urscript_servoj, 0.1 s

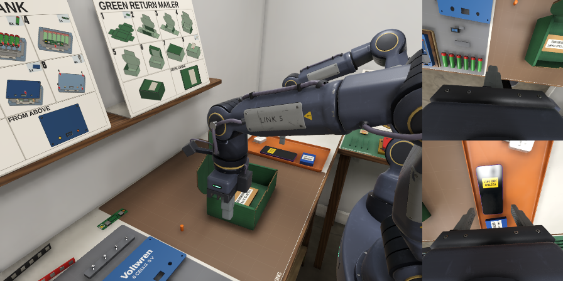R joints 30 27 21 93 -33 62 4, 467 -352 90, 0 0 -100, 2 -100 0, 83. L joints 16 12 20 103 -26 69 18, 410 263 173, 0 0 -100, 8 -100 0, 0. Torso joints 451. Base. Camera 193 696 593, 46 -77 -45, -86 -52 0
servoj([0.5186, 0.4640, 0.3649, 1.6228, -0.5734, 1.0822, 0.0646]) # right
rq_move(64) # right
servoj([0.2706, 0.2030, 0.3421, 1.7976, -0.4462, 1.2122, 0.3167]) # left
rq_move(255) # left
set_torso([0.451])
set_base([0.000, 0.000, 0.0000])

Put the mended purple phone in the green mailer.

servoj([0.5042, 0.5575, 0.3333, 1.6049, -0.6148, 1.0109, 0.0949]) # right
servoj([0.2719, 0.2023, 0.3420, 1.7978, -0.4439, 1.2115, 0.3144]) # left
rq_move(254) # left
set_base([0.000, 0.000, -0.0002])
